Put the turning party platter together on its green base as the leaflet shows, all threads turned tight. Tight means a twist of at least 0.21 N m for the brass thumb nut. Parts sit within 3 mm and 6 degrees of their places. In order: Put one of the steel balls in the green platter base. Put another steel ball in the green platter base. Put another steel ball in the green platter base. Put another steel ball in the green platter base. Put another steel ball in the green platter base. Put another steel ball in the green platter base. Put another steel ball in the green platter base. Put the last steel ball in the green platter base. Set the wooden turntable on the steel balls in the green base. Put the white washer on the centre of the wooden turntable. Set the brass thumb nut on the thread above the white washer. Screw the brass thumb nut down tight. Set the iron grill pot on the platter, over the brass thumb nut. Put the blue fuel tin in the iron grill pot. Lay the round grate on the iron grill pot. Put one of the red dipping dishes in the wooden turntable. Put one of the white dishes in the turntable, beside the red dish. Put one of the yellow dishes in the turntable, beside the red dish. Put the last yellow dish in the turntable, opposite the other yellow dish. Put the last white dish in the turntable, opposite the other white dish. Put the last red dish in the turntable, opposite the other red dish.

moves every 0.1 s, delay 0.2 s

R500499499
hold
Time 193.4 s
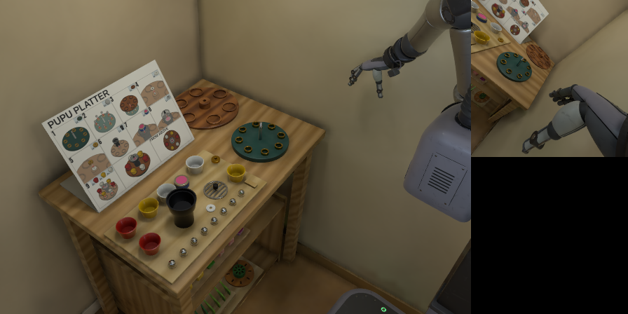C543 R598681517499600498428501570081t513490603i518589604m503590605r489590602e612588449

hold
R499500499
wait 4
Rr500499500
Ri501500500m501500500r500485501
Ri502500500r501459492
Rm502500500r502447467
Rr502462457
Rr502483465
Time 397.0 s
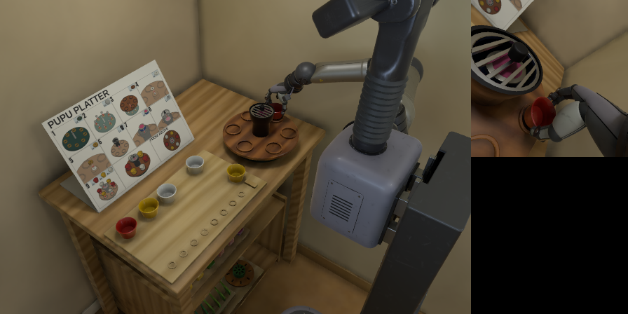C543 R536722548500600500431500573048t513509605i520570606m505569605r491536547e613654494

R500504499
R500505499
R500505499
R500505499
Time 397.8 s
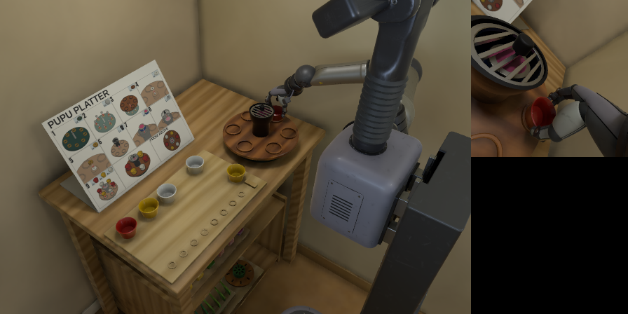C543 R536725548500600500432500573048t513509605i520570606m505569605r491536547e613655495

hold
hold
R500500499t501511499
R500501499t500505500i500497500m500497500
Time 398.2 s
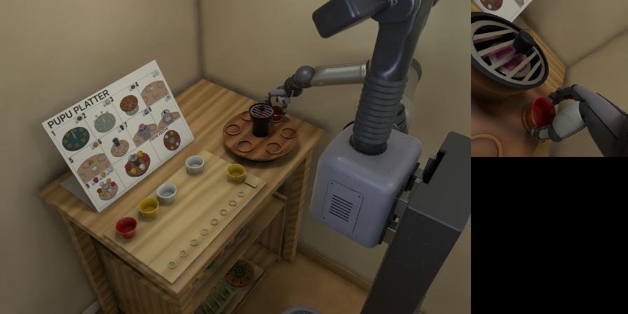C543 R536725548500600500431500573049t513508605i520570606m505569605r491536547e613655495

R500502499t500499500i500501500m500501500
Rt500498500i500502500m500502500
Rt500498500i500503500m500503500
Rt500496500i500504500m500504500
R499498499t500492500i500508500m500508500r500499502
R499494499i500506500m500507500r500498505
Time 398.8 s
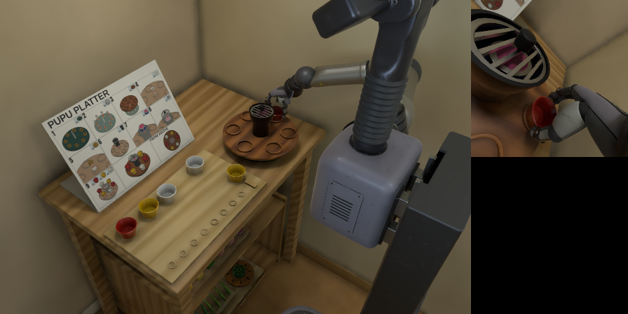C543 R536726548500600500431500573053t513506605i520573606m505572605r491536547e613655495

R499487499r501498506
R499473499m500502500
R497458497r500500504
R491445492
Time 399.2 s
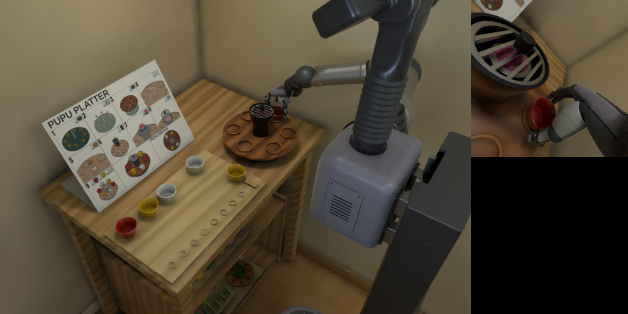C543 R536724548500600500432500573067t513499605i520579606m505579605r491534552e613654495

R482438485500499500500
R470443475
R458453466500498500500
R449470458500498500500
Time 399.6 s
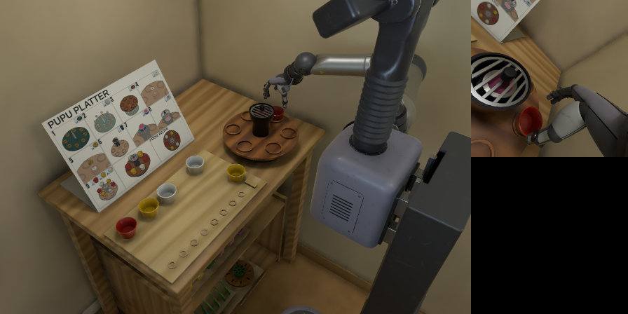C543 R533708545500600500431500573068t512499604i520579606m505579605r491534555e615652494

R443485453500498500500
R440496451500498500500e458508515
R439501450501498500500e455512514
R438504450500498500500
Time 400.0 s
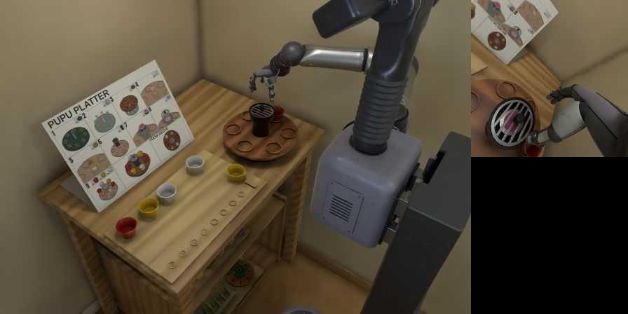C543 R515699531500600500430500571068t512499604i520579606m505579605r491534555e606652498

R438505449500498500500
R438505450500498500500
R439505450500497500500
R440509450e439510499
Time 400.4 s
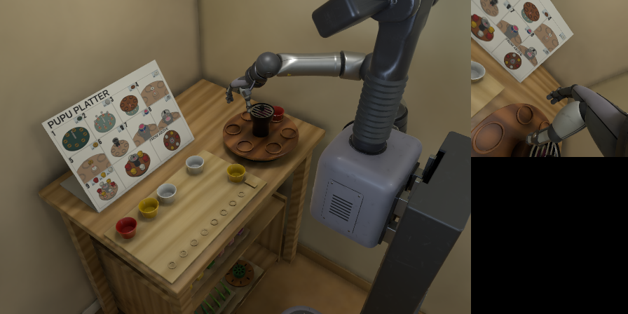C543 R499700518500600500428500570068t513499604i520579606m505579605r491534555e589656502

R442516451e439514494
R447529455501498500500e443518490
R454542461e452523487
R465553471e463526486
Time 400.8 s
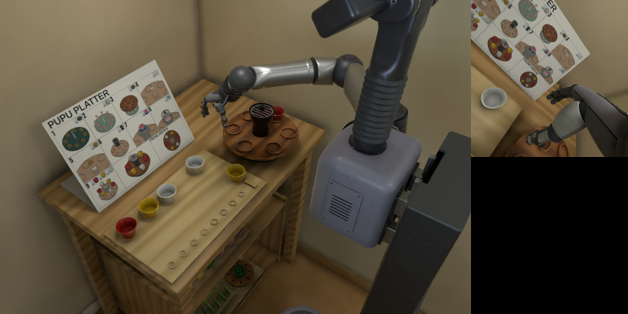C543 R480704504500600500427501568068t513499604i520579606m505579605r491534555e570660501

R477559480500499501500
R487553488500499501500
R494543493
R498527496
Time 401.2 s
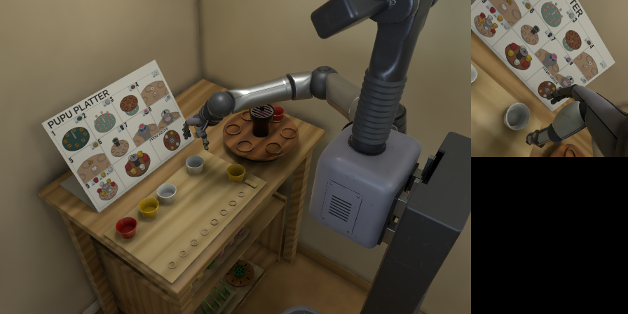C543 R469720495500600500426500567068t513499604i520579606m505579605r491534555e560667497

hold
R500505498
hold
hold
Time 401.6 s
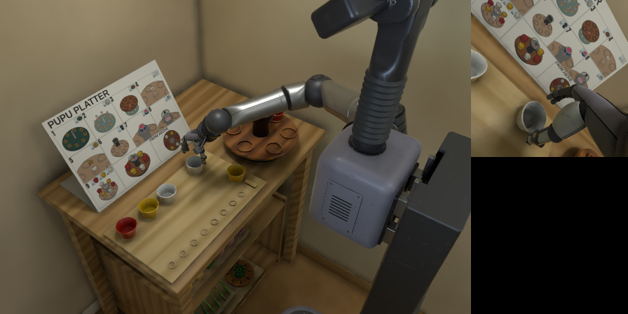C543 R468728494500600500426500567068t513499604i520579606m505579605r491534555e559670496

hold
hold
hold
hold
R501499498
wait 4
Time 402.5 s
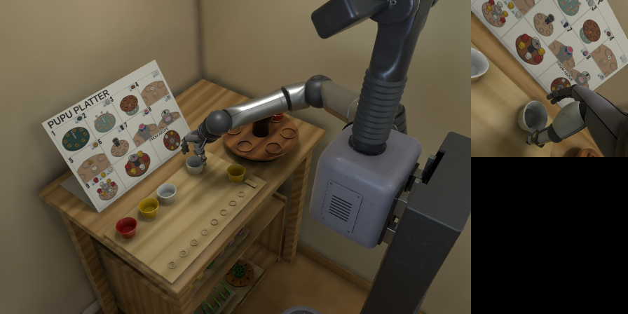C543 R468729494500600500426500567068t513499604i520579606m505579605r491534555e559670496

R500508499t500505500i500496500m500495500
R500515499
R500519498t500505500m500495500
R500516498t500505500i500497500m500495500
Rt500505500i500496500m500495500
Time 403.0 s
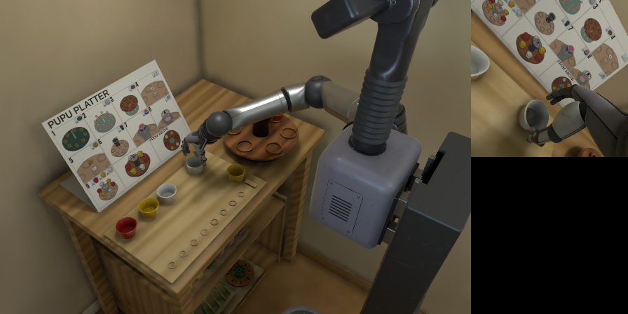C543 R469731494500600500426500567060t513503605i520576606m505575605r491534555e558671495

R500505499t500505500m500495500
Rt500504500i500496500m500495500
Rt500499500i500496500m500501500
Ri500496500m500501500
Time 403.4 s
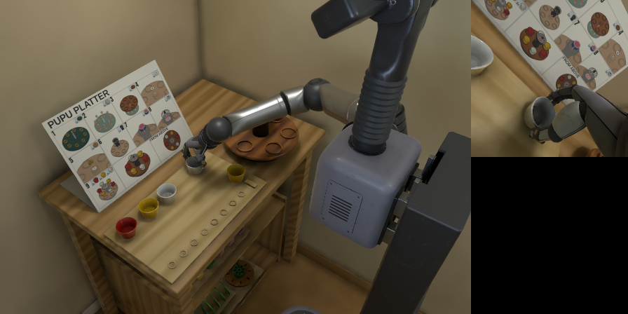C543 R468735494500600500426500567052t513507605i520572606m505571605r491534555e558672495

Rt500503500i500500499m500498500
Rt500509500i500499500m500495500r500500499
Rt501514499i499497500m500493499r500500497
Ri499495500
Rt501512499i499493500m500493499
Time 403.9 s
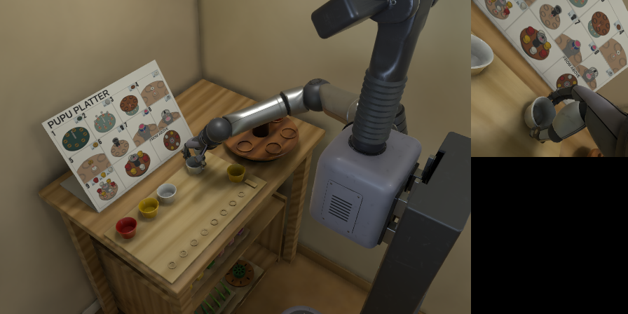C543 R468735494500600500426500567049t513509605i520571605m505569605r491534554e558672495

Rt500511499r500500498
Rr500500498
R500497499r500500498
R500488499t500512499r500500498e502499501
R500476499
R501460499r500501498
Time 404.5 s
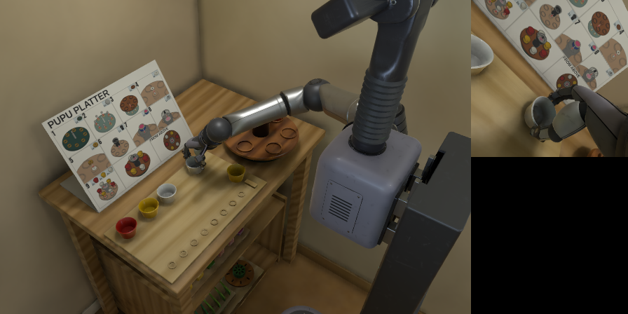C543 R468734494500600500426500567048t513509604i520570606m505569605r491534550e558672495

R503446500
R506435501500501500500e509474510
R510430503500502500500r500501498e511473510
R520434507500503499500e520475511
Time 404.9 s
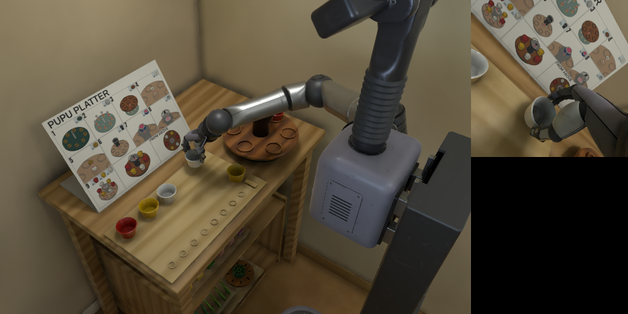C543 R469723494500600500426500567048t513509604i520570606m505569605r491535549e560667497

R532441512500504499500
R546458518
R557474523500503500500
R565486526500504500500
